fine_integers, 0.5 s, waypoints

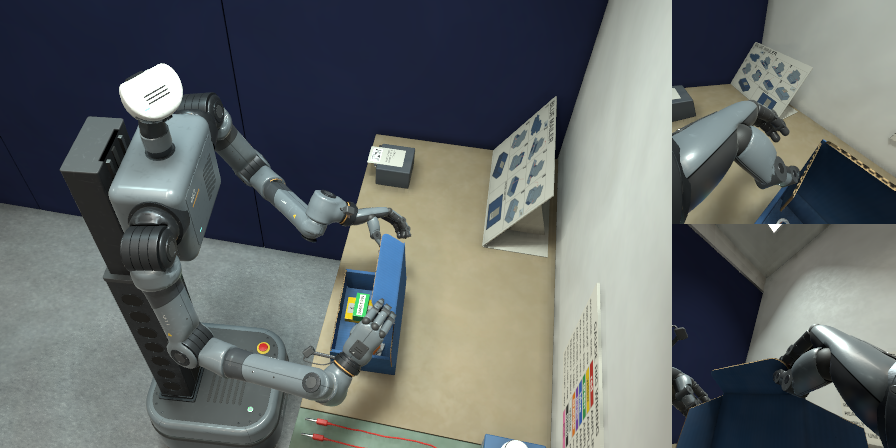R 573 -192 1069, 39 91 -14, 39 -2 92, 0, tips 21 42 122, 24 56 126, 6 52 125, -13 49 122. L 598 67 1003, 64 -47 -61, -59 -80 -1, 50, tips 16 -14 123, 27 -80 125, 6 -81 124, -16 -81 121. Base. Camera 603 -1050 2406, -9 63 -77, 99 12 -2
57265,-19153,106850,8950,21816,20494,0,2108,4190,12162,2425,5606,12647,560,5241,12476,-1274,4918,12164,59771,6692,100337,24637,-8146,12248,5011,1572,-1399,12296,2660,-8044,12478,560,-8076,12444,-1567,-8133,12099,0,0,0

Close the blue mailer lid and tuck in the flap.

57191,-19111,104063,4673,19949,19863,0,2050,6033,11336,2223,3483,11792,560,4489,12130,-1186,4260,11833,60514,8367,106817,24659,-8794,11916,5606,1716,-957,12359,2695,-7955,12476,560,-8125,12443,-1607,-8175,12096,10,0,2
